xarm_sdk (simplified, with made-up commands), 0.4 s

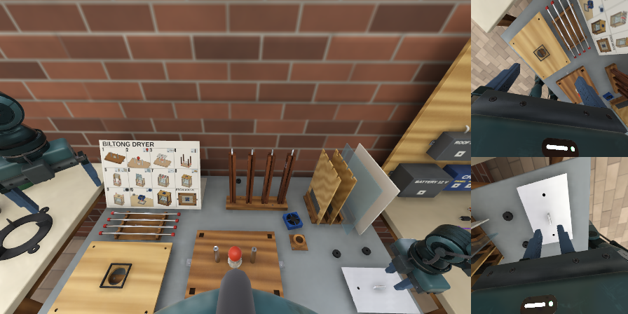R 298 -449 115, 0 0 -100, -100 2 0, 30. L 390 389 372, 0 0 -100, 63 -77 0, 110. Base. Head 0 40. Camera 114 0 712, 77 0 -64, 0 -100 0
right.set_servo_cartesian([297.6, -448.6, 114.8, -180.0, -0.1, -91.2])
right.set_gripper_position(235)
left.set_servo_cartesian([390.1, 388.6, 372.1, 179.9, -0.2, 39.3])
left.set_gripper_position(850)
base.move(0.0, 0.0, 0.0)
head.move(0.0, 40.0)

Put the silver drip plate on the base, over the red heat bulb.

right.set_servo_cartesian([298.0, -447.0, 61.4, -180.0, -0.4, -91.2])
left.set_servo_cartesian([389.9, 388.8, 372.0, 179.9, -0.2, 39.3])
base.move(-0.2, -0.1, 0.0)
head.move(0.1, 40.0)
